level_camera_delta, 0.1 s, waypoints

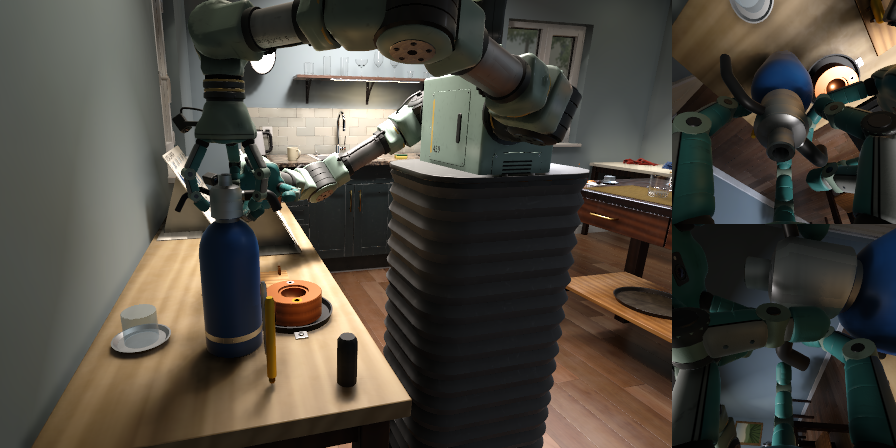R -108 129 654, 30 0 -95, 36 93 11, 39, tips 0 -28 147, 24 14 146, -24 14 147. L -165 132 634, 0 100 0, -9 0 100, 68, tips 0 42 146, 37 -21 147, -36 -21 146. Base. Camera 391, 0 26 97, 100 -1 0

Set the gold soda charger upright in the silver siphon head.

R495501517500500500507t500496500i504502501m497502500 L501483500500501500499t500500500i499500500m499499500 B500500500
